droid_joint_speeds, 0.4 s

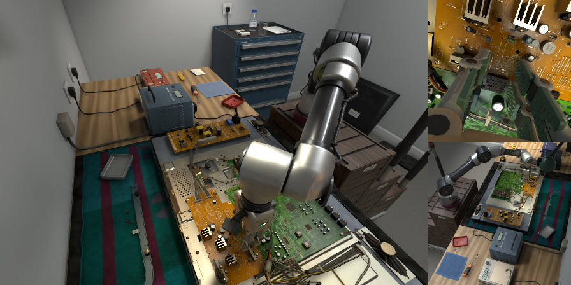R joints -40 55 58 0 67 40, 870 333 900, 0 0 -100, 0 -100 0, 32. Camera 1069 546 1430, -32 -70 -64, -92 40 3

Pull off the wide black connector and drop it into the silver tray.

[0.00, 0.00, 0.01, 0.00, -0.01, 0.00, 0.71]
